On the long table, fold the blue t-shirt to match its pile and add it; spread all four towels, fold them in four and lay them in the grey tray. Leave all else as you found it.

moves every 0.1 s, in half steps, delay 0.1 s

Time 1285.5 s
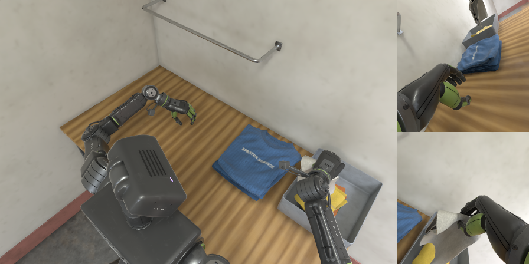C550 R608696379533587538557450565008t516539623i521561625m504562625r488558622l473559609e586686271 L485735465527596497404527510040t515480624i521425625m504425626r487425622l473423609e396712424

hold
hold
hold
R510498501502500499500
R520498506
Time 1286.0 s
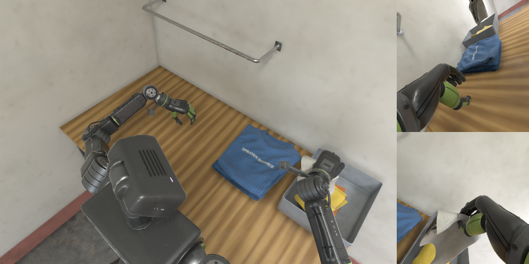C550 R610696380533586538557450565008t516539623i521561625m504562625r488558622l473558609e586686271 L485735465527596497404527510040t515480624i521425625m504425626r487425622l473423609e396712424

R524498508502498499500
R524498508503498498500
R526498507504500499500
R527498509504500499500
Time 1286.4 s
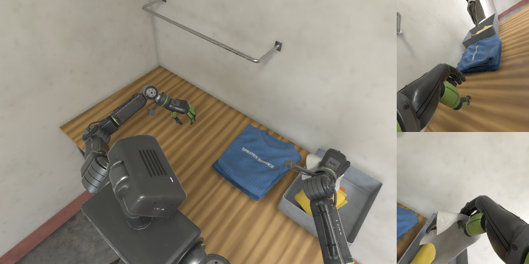C550 R616696382533586540557448564008t516539623i521562625m504562625r488558622l473558609e587687272 L485735465527596497404527510040t515480624i521425625m504425626r487425622l472423609e396712424

R527496509
R527498509503500498500
R528498510505500497500
R529498512505498497500
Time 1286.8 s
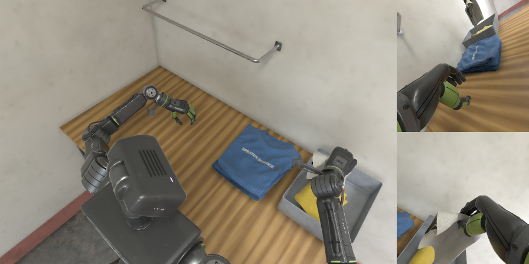C550 R622697385534584542555446563008t516539623i521562626m504562625r488558622l473558609e587688274 L485735465527596497404527510040t515480624i521425625m504425626r487425622l473423609e396712424

R532498512
R532498512504500499500
R533498514506500498500
R533500514505498497500
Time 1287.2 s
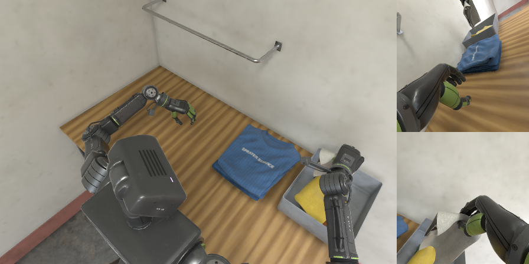C550 R630697388534583545554444562008t516539622i521562626m504562625r488558622l473558609e587688277 L485735465527596497404527510040t515480624i521425625m504425626r487425622l473423609e395712423

R534500516505498497500
R534500516506498498500
R534500516506500498500
R535500518505500497500
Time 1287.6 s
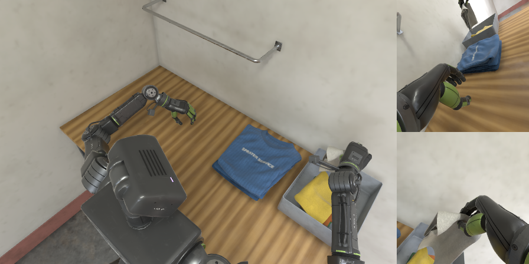C550 R637698392534581548553441561008t516539622i521562626m504562625r488558622l473558609e587689282 L485735465527596497404527510040t515480624i521425625m504425626r487425622l473423609e395712423

R536500519505498497500
R535502520506498498500e500496526
R535506520508498497500
R534510523508498497500
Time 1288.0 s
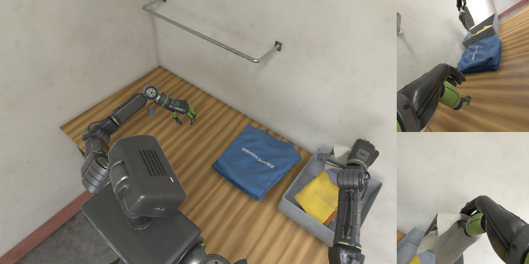C550 R645699397535578551551438559008t516539622i521562626m504562625r488558622l473558609e588689287 L485735465527596497404527510040t515480624i521425625m504425626r487425622l473423609e395712423

R535520525506498498500
R535526525506498498500
R531530522508498497500
R525534517508498497500
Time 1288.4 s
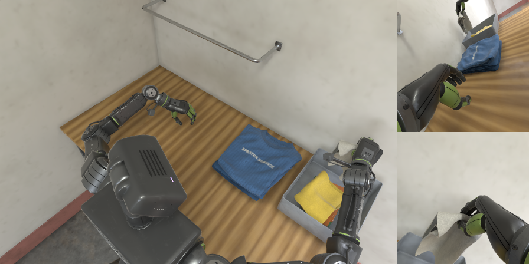C550 R653705403535575556549434557008t516539622i521562625m504562625r488558622l473558609e587690296 L485735465527596497404527510040t515480624i521425625m504425626r487425622l473423609e395712423

R517538511506498498500
R509540506504498499500
R503544505
R504548502503500501500
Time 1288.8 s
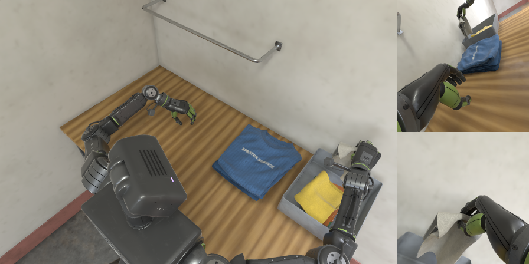C550 R655714405534574558549433556008t516539622i521562625m504562625r488558622l473558609e586693300 L485734465527596497404527510040t515480624i521425625m504425626r487425622l473423609e395712423

R501544502501500502500
R497534499
R493520493
R487510484500500500500
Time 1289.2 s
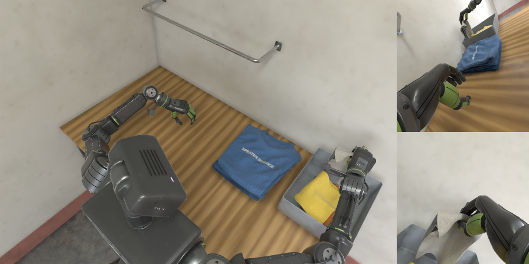C550 R655722405534574559549433556008t516539622i521562625m504562625r488558622l473558609e585696301 L485735465527596497404527510040t515480624i521425625m504425626r487425622l473423609e395712423

R478502474499500503500
R474500467
R475500469498500501500
R477502472
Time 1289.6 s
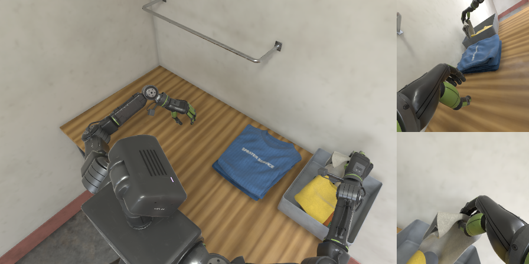C550 R650723399532575558550435557008t516539622i521562625m504562625r488558622l473558609e584703293 L485734465527596497404527510040t515480624i521425625m504425626r487425622l473423609e395712423

R479500475498500501500
R480502480498500504500
R481502479
R480502480497498502500
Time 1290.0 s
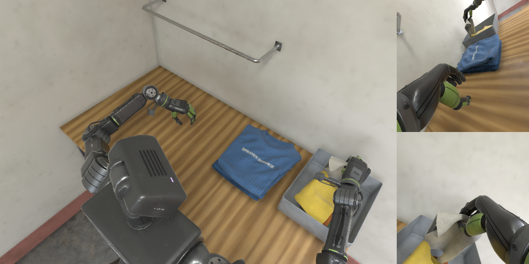C550 R647724395531576557551436558008t516539622i521561625m504562625r488558622l473558609e584706287 L485735465527596497404527510040t515480624i521425625m504425626r487425622l472423609e395712423

R482502480497498502500
R484500482497500502500
R490500488
hold
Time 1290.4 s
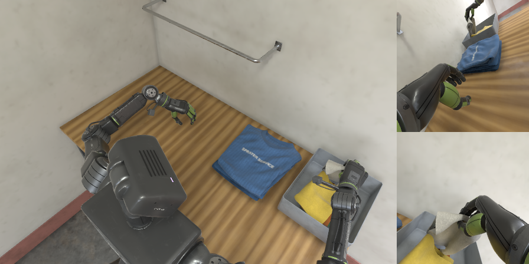C550 R644724391530578555552438559008t516539623i521561625m504562625r488558622l473558609e583706283 L485735465527596497404527510040t515480624i521425625m504425626r487425622l473423609e395712424

hold
hold
hold
hold
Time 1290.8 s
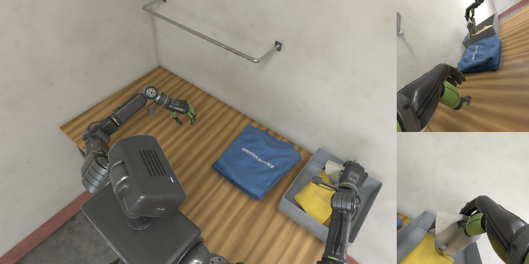C550 R644724392530578555552438559008t516539623i521561625m504562625r488558622l473558609e584706283 L485735465527596497404527510040t515480624i521425625m504425626r487425622l473423609e395712424

R497498499
hold
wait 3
R502492503500496500500
R505486508500492500500
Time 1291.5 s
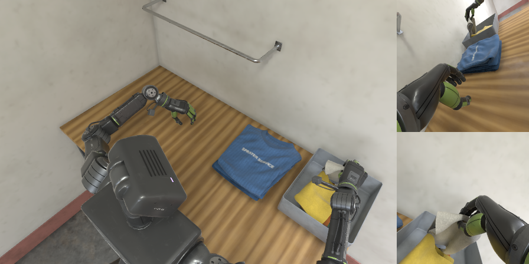C550 R644724392529578555551439560008t516539623i521561625m504562625r488557622l473558609e584705283 L485735465527596497404527510040t515480624i521425625m504425626r487425622l473423609e395712423

R509482511502488499500
R510484508501488497500
R512484507499490498500
R512484507499490498500
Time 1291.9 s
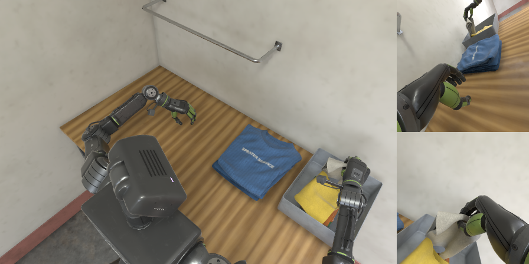C550 R646722395526578557546438563008t516539623i521561625m504562625r488557622l473558609e586696286 L485735465527596497404527510040t515480624i521425625m504425626r487425622l473423609e395712424

R519478507499490498500
R520478508501486497500
R515482512501482497500e493522548
R515488512501480497500e490514554
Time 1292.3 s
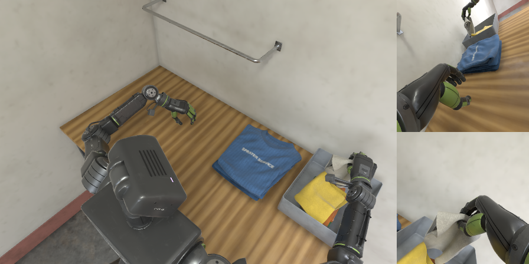C550 R650718397521578559539438568007t517539623i521561625m504561625r488557622l473558609e586696293 L485735465527596497404527510040t515480624i521425625m504425626r487425622l473423609e395712423

R517488511501480497500
R515494509499478496500
R518492505499480496500
R511494502499484498500
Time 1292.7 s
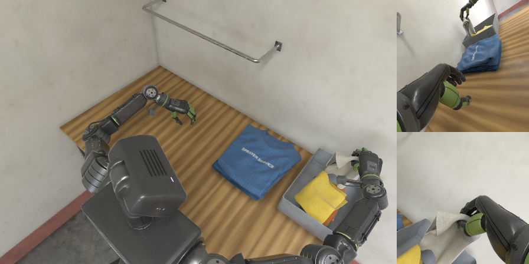C550 R654716400512577562526437573007t518539623i521561625m504561625r488557622l473558609e584694309 L485735465527596497404527510040t515480624i521425625m504425626r487425622l473423609e395712423

R497498502499490498500e475444586
hold
hold
hold
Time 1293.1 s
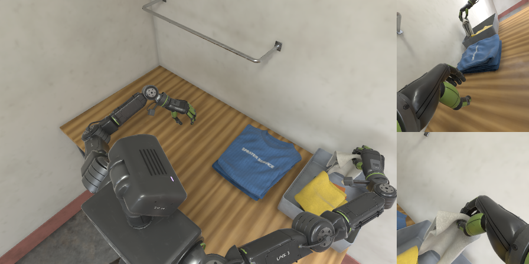C550 R654716401509577563522437575007t518539623i521561625m504561624r488557622l473558609e581686319 L485735466527596497404527510040t515480624i521425625m504425626r487425622l472423609e395712423

hold
hold
R495496496500500500500
hold
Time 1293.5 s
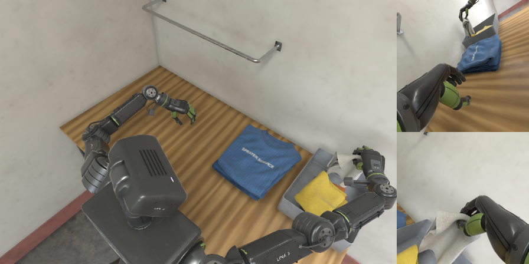C550 R654716400509578562522437575007t518539623i521561625m504561624r488557622l473558609e581686319 L485735465527596497404527510040t515480624i521425625m504425626r487425622l473423609e395712423

hold
Rt499513495
hold
hold
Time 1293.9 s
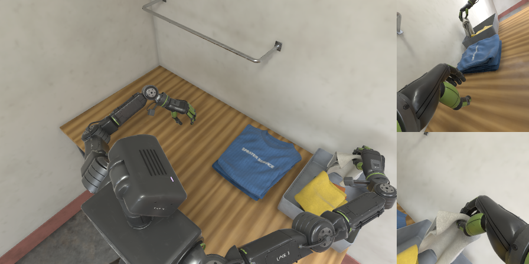C550 R654716400509578562522437575007t518539623i521561625m504561624r488557622l473558609e581686319 L485735465527596497404527510040t515480624i521425625m504425626r487425622l473423609e395712423

hold
hold
hold
hold
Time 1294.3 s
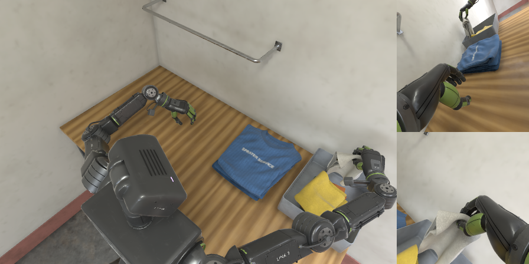C550 R654716400509578562522437575007t518539623i521561625m504561624r488557622l473558609e581686319 L485735465527596497404527510040t515480624i521425625m504425626r487425622l473423609e395712423

hold
hold
hold
hold
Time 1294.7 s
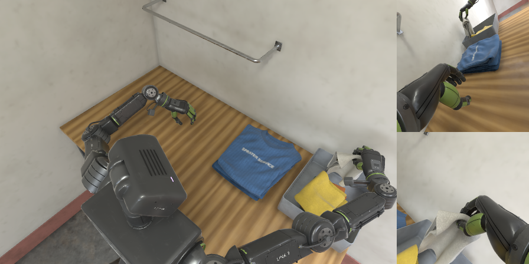C550 R654716400509578562522437575007t518539623i521561625m504561624r488557622l473558609e581686319 L485735465527596497404527510040t515480624i521425625m504425626r487425622l473423609e395712423

hold
hold
R498498489500502500500e510528465
R493498483503504501500
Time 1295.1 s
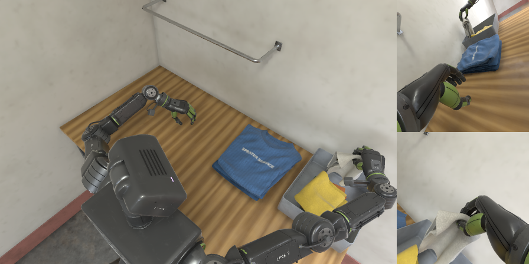C550 R654716401509578563522437575007t518539623i521561625m504561624r488557622l473558609e582688316 L485735465527596497404527510040t515480624i521425625m504425626r487425622l473423609e395712423

R487504480504506502500
R488500482506506501500
R489500483504506499500
R490502485503506501500
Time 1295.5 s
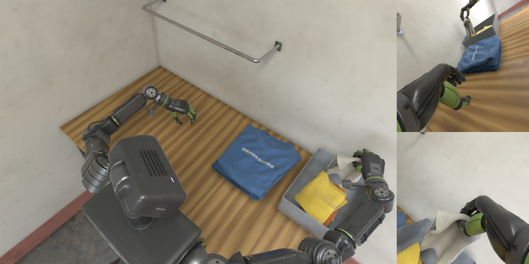C550 R653717396512576564527436572007t518539623i521561625m504561625r488557622l473558609e584697302 L485734465527596497404527510040t515480624i521425625m504425626r487425622l473423609e395712423

R491504487503506501500
R492506488506506501500
R492512488
R493516490503502501500
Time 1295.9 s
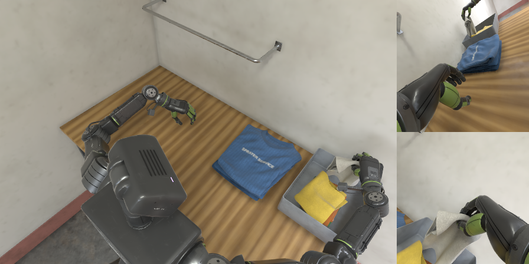C550 R652719395514575565530435569007t518539623i521561625m504561625r488557622l473558609e585701296 L485735465527596497404527510040t515480624i521425625m504425626r487425622l473423609e395712423

R495520492
R495522492503500501500
R494516494
R492514495
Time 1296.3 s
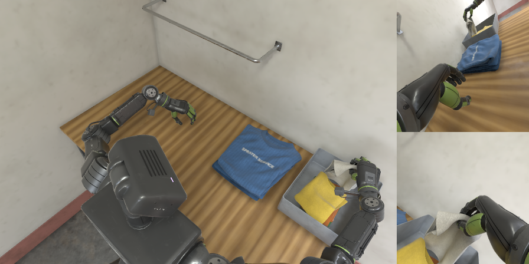C550 R651724393514574566531434568007t518539623i521561625m504561625r488557622l473558609e584705294 L485735465527596497404527510040t515480624i521425625m504425626r487425622l473423609e395712423

R487506502502502499500
R481504508
R479502511
R480500510
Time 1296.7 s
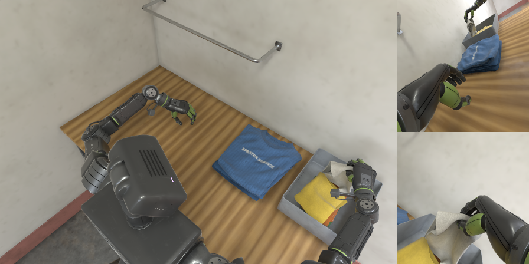C550 R648726394515574566531433568007t518539623i521561625m504561625r488557622l473558609e583706292 L485734465527596497404527510040t515480624i521425625m504425626r487425622l473423609e395712423

R481498508500502500500
R482496505
R485496503500502500500
R486498504
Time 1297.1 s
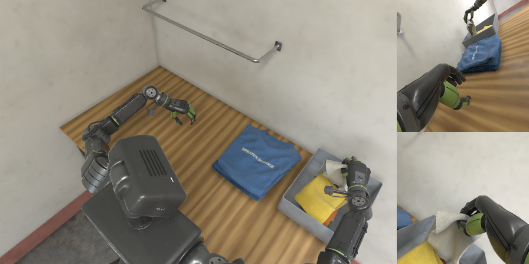C550 R645726396516574565532434568007t517539623i521561625m504561625r488557622l473558609e583706290 L485735465527596497404527510040t515480624i521425625m504425626r487425622l473423609e395712423

R486496504503502501500
R488496503
R491498501500502500500
hold
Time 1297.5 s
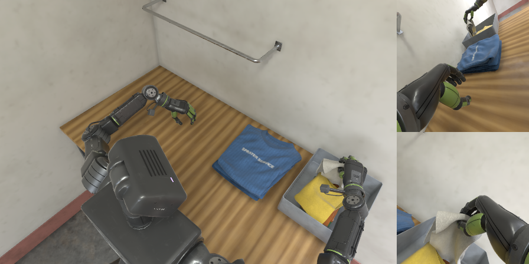C550 R642726397516574566533433567007t517539623i521561625m504561625r488557622l473558609e584706289 L485735465527596497404527510040t515480624i521425625m504425626r487425622l473423609e395712423

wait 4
R498496497
hold
R501496497
hold
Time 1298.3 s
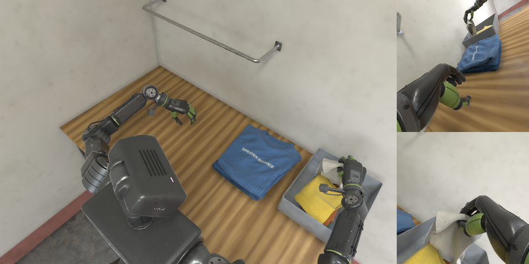C550 R643726397516574565533433567007t517539623i521561625m504561625r488557622l473558609e584706289 L485735465527596497404527510040t515480624i521425625m504425626r487425622l473423609e395712423

hold
hold
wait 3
R494496494500502500500
R488494489498504501500
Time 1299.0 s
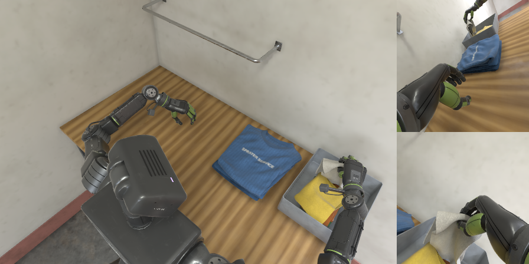C550 R642726397517574565534434567007t517539623i521561625m504561625r488557622l473558609e584705288 L485735465527596497404527510040t515480624i521425625m504425626r487425622l472423609e395712423

R484490487497506499500e513460472
R482490488497508499500e514448474
R478492495497506502500e515438486
R478494495497504502500
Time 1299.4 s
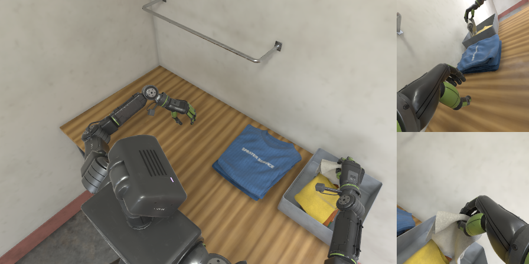C550 R638724395519576562538435567007t517539623i521561625m504561625r488557622l473558609e587694283 L485735465527596497404527510040t515480624i521425625m504425626r487425622l473423609e395712423

R485498484497506502500
R477500486
R479502483497506502500l500499500e502416511 Le503500501
R488504474492508503500e498418516
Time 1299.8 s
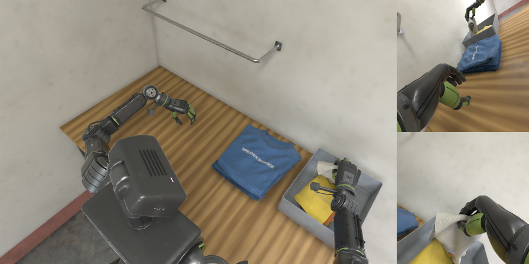C550 R635724392522577560541437566007t517539623i521561625m504561625r488557622l472558609e588676282 L485734465527596497404527510040t515480624i521425625m504425626r487425622l473423609e395712423

R493502471492510503500e495432510
R488504474492510503500e494454502
R486504478494508502500
R488504482494506502500
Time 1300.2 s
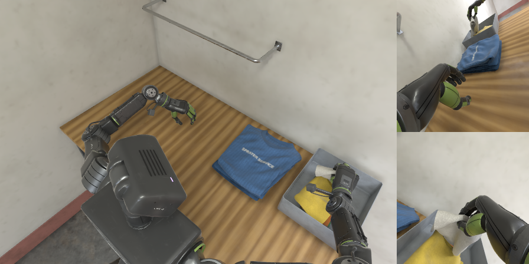C550 R633725387524580555547441565007t516539623i521561625m504561625r488557622l472558609e587665283 L485735465527596497404527510040t515480624i521425625m504425626r487425622l473423609e395712423

R488504486494506502500
R491502489497506502500e497488499
R493500493e501502497
Re500502500
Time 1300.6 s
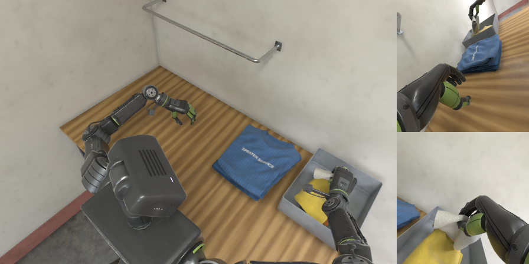C550 R632726385525581553550443565008t516539623i521561625m504561625r488557622l472558609e586662282 L485735465527596497404527510040t515480624i521425625m504425626r487425622l473423609e395712423

hold
hold
hold
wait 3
R496502498500498500500
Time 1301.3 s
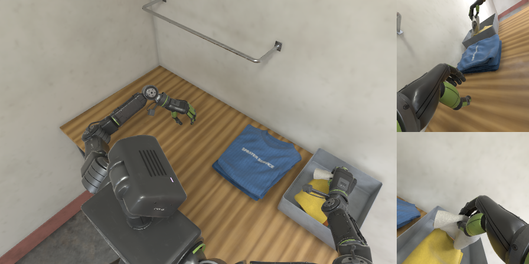C550 R632726385525581553550443565008t516539623i521561625m504561625r488557622l472558609e586662282 L485735465527596497404527510040t515480624i521425625m504425626r487425622l473423609e395712424

R491504497
R490506495498498501500
R487508494498496501500
R487510494499496503500
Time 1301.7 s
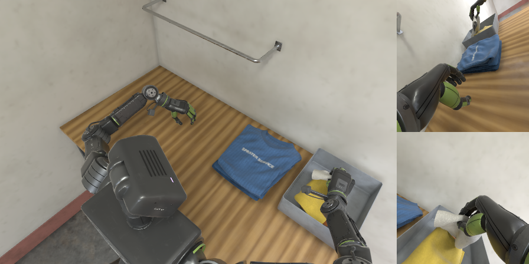C550 R630728385523582552548444567008t516539623i521561625m504561625r488557622l472558609e587663282 L485735465527596497404527510040t515480624i521425625m504425626r487425622l473423609e395712424

R487512494499496503500m500496499
R488514493499494503500
R487516492498494504500
R487516492498496504500r500498499
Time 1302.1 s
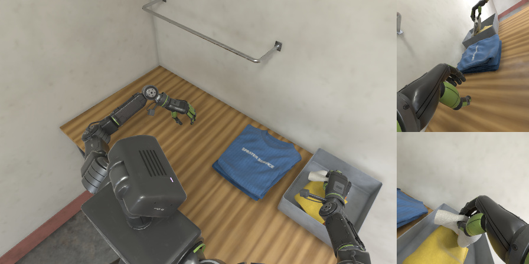C550 R627732383519583552547446569008t516539623i521561625m504561625r488557622l472558609e587666280 L485735465527596497404527510040t515480624i521425625m504425626r487425622l473423609e395712424

R487518492497496502500i499489497
R490518492497498502500
R493516493498498504500r500499500
R494514494498498504500t501515495m500496499
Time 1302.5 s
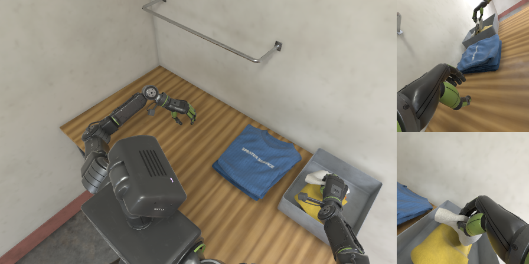C550 R625736382516585551547448571008t516538623i521560626m504561625r488556622l472558609e587668279 L485735465527596497404527510040t515480624i521425625m504425626r487425622l473423609e395712424

R496512493l500499500
R494510494498498501500i500489496r500498500
R495508496t501516494i500488496m501495498
R498504497l500499500
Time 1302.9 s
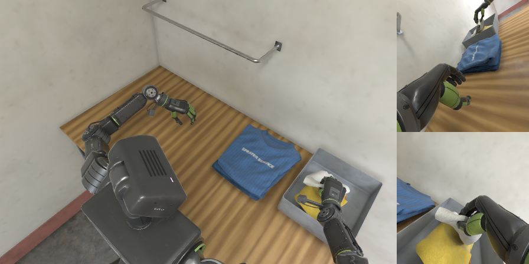C550 R624739381514585550547450573007t516538624i521560626m504560625r487556622l472557609e587669279 L485735465527596497404527510040t515480624i521425625m504425626r487425622l473423609e395712424

hold
hold
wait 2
R499502496499500503500
R500506493498498504500
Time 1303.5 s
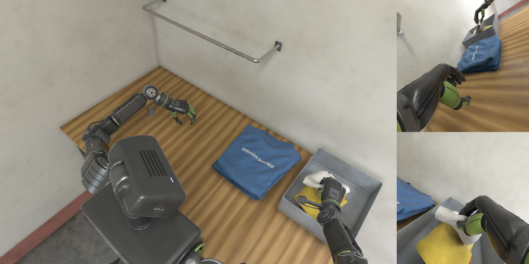C550 R624740381514586550547450573007t517538624i522560626m504560625r487555622l472556609e587670278 L485735465527596497404527510040t515480624i521425625m504425626r487425622l473423609e395712424

R500510488495498503500
R501512487495500503500
R501514487495500503500
R500518486493498504500
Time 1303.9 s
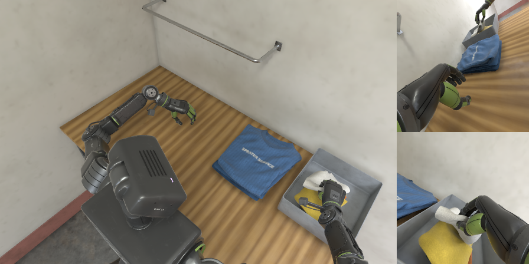C550 R625743379511588547548454575007t517538624i522560626m505560625r487555622l472556609e587671278 L485735465527596497404527510040t515480624i521425625m504425626r487425622l473423609e395712424

R502518484493498504500
R502516484
R503514486497500502500
R503514486
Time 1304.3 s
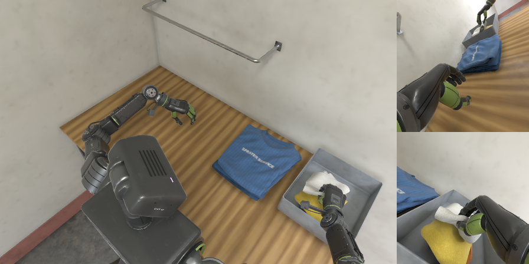C550 R625747375508590543549458577007t517538624i522560626m505560625r487555622l472556609e587673276 L485735465527596497404527510040t515480624i521425625m504425626r487425622l473423609e395712424

R502508489498500501500
R501508490498500501500
R498504494498500501500
hold
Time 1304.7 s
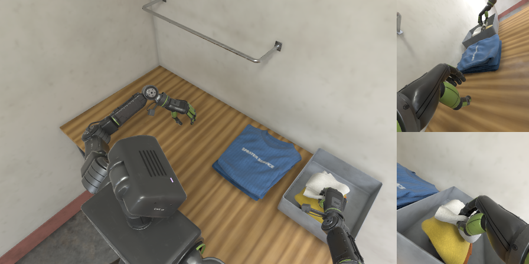C550 R626750374508590542549460577007t517538624i522559626m505560625r487555622l472556609e587675275 L485735465527596497404527510040t515480624i521425625m504425626r487425622l473423609e395712424

hold
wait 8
R497498495
R493500490500498500500
R494500487497498499500
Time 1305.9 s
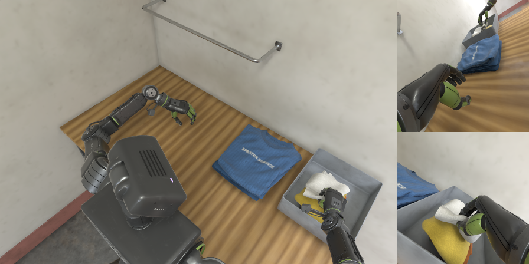C550 R625750373508590542549460577007t517538624i522559626m505560625r487555622l472556609e587675274 L485735465527596497404527510040t515480624i521425625m504425626r487425622l473423609e396712424

R494502487
R493500490500498500500
R492502488
hold
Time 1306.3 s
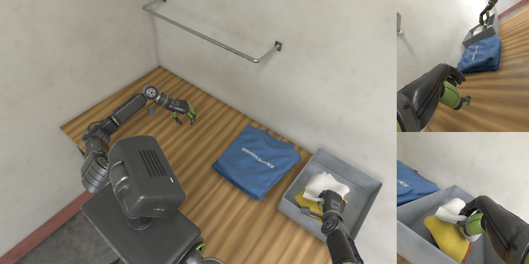C550 R624751371507591541548461578007t517537624i522559626m505560625r487555622l472556609e587675272 L485735465527596497404527510040t515480624i521425625m504425626r487425622l473423609e396712424

hold
hold
R499496498498500501500m500496499
R498496497497498502500t500510496i499493497m500498499r500501500l500502500
